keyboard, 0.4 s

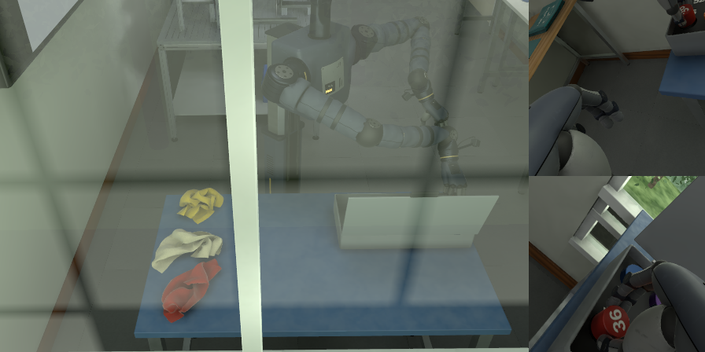R 640 1189 1425, 1 100 -5, 13 -5 -99, 29, tips 16 24 124, 23 68 125, 7 69 125, -10 42 56, -22 42 51. L 622 1109 1715, 0 100 0, -72 0 69, 60, tips 15 -9 124, 24 -84 125, 7 -85 125, -10 -40 66, -21 -39 60. Base. Camera 1272, -1 60 80, 100 2 0

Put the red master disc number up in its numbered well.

R> a1 f6 s1 x15 L> x1
